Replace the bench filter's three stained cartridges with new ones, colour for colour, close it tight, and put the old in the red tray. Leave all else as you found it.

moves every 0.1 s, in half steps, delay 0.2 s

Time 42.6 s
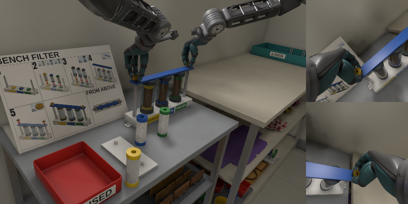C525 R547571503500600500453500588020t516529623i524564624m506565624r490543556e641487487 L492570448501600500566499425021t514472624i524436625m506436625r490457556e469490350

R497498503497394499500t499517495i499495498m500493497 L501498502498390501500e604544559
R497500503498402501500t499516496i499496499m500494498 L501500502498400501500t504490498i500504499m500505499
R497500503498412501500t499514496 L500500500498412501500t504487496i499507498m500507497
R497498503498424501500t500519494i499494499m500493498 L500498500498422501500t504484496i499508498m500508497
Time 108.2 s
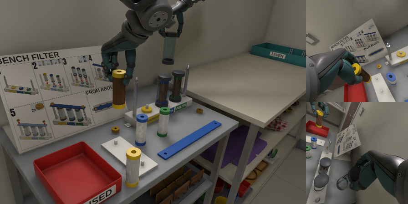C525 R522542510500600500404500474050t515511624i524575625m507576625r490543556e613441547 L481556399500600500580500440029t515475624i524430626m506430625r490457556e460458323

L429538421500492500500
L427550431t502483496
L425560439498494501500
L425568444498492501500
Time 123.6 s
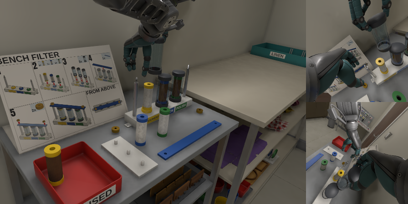C525 R507542470500600500428500430050t514511624i524575625m506576625r490543556e573445547 L491561436500600500566500425052t515487625i524419626m506419626r490460566e472484337

R484510461 L453514402500508500500e449410463
R492520477499496498500 L451520405500508500500
R497524491t502524497i498489498m500489497 L455526410498508501500
R500518500500498500500t502526496i498488498m500488497 L464524428
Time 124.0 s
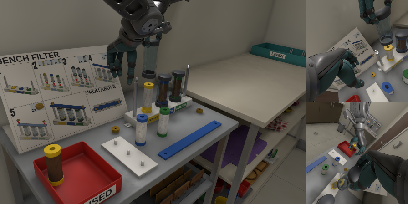C525 R502543459500600500439500421050t514511624i523575625m507576625r490543556e559444542 L481561416500600500561500421053t515487625i524419626m506419626r490460566e462466326

Rt502527496 L476518451500504500500
L488510477
Rt502526496 L495504493
Rt502524497
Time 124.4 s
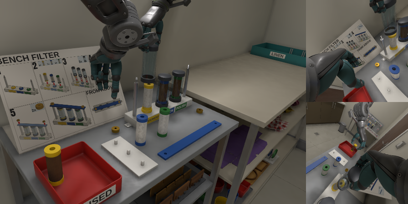C525 R502546458500600500440500420049t514511624i523575625m507576625r490543556e557446541 L474565401500600500558500418053t515487625i524419626m506419626r490460566e457454323

hold
hold
R505512496t502522497i499489498m500489497
R510528492i499490498m500490497
R510552492t501521497
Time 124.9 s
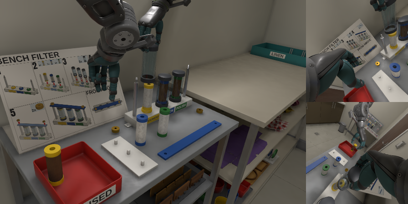C525 R502546458500600500440500420050t515511625i523575625m507576625r490543556e557446541 L473566400500600500557500418053t515487625i524419626m506419626r490460566e456454323

R505572496
R500590500
R500594500
R500578500t502524497i498489498m500489497
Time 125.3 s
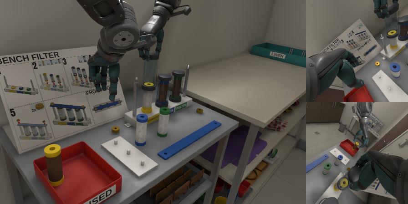C525 R503556457500600500440500420050t515511625i523575625m507576625r490543556e558454538 L473566400500600500557500418053t515487625i524419626m506419626r490460566e457454323

R500556500t502525496
R499536503i498488498
R499526503t502524497
R500522500
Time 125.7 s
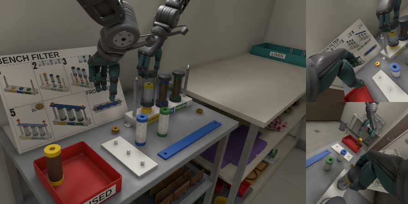C525 R503572457500600500440500420050t515511625i523575625m507576625r490543556e557464533 L473566400500600500557500418053t515487625i524419626m506419626r490460566e457454323

R502518499t501522497i499489498
R500510500
R502504499
hold
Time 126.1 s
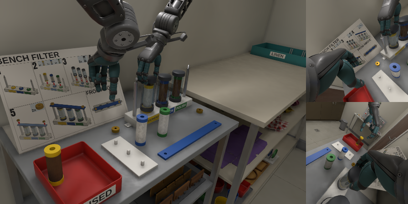C525 R503576457500600500440500420050t514511625i523575625m507576625r490543556e556466530 L473566400500600500557500418053t515487625i524419626m506419626r490460566e457454323

hold
R502504495500528500500e571552496
R502504495500556500500t502524497
R506506498500582500500e654606462
R503504501500592500500t506526497e635596439
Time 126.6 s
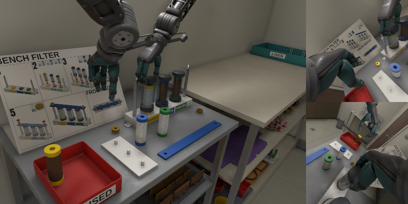C525 R503576457500600500431500428050t513509624i523573625m507575624r490543556e560469530 L473566400500600500557500418053t515487625i524419626m506419626r490460566e457454323

R503504503501602502500e620590415
R505504502501612502500
R505506502501618502500e574574378
R505506502501622502500t505523497i498489498
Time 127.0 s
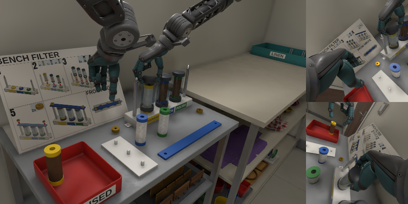C525 R502577458500600500401500483049t513511624i524574625m507576625r490543556e587489520 L473566400500600500557500418053t515487625i524419626m506419626r490460566e457454323

R505504502503622501500e511550371
R505504502503622501500
R505506502503620501500e464528381
R504506501501620502500
